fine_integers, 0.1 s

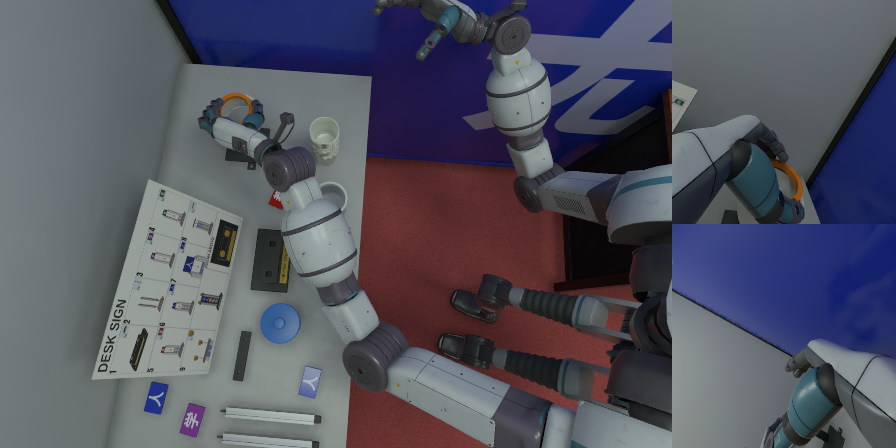R 645 -450 1120, 56 82 13, 82 -57 4, 119, tips 21 -14 152, 30 130 154, 6 130 155. L 969 -224 975, 43 -74 -52, -90 -42 -14, 72, tips 24 -11 154, 30 -94 155, 5 -112 155. Camera 572 148 1847, 8 -21 -98, -94 -34 0
64490,-44975,111953,-15053,-8282,-17479,11900,2127,-1354,15192,2996,12955,15362,573,13024,15452,96893,-22374,97512,19907,-13763,12349,7160,2400,-1082,15373,2958,-9392,15467,509,-11172,15479

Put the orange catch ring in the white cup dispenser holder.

64483,-44968,111932,-15062,-8286,-17475,11900,2125,-1353,15192,2996,12954,15362,572,13023,15453,96481,-22581,97329,19863,-13810,12482,5672,2338,-2222,15352,2964,-9450,15465,573,-10144,15383
